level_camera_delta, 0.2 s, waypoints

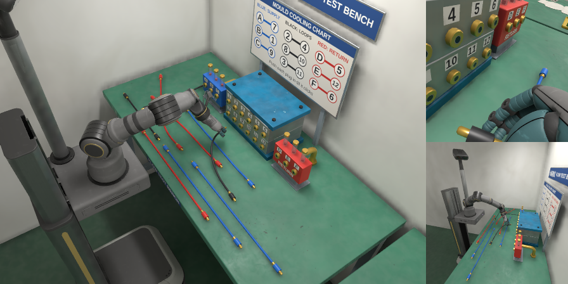R 27 1116 1143, 27 88 39, 61 16 -77, 11, tips 13 27 104, 21 51 105, 5 51 105. Base. Camera 1190, 0 72 69, 100 0 0

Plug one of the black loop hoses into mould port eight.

R501504536503519502489t503515495i498491497m500494497 B500500500
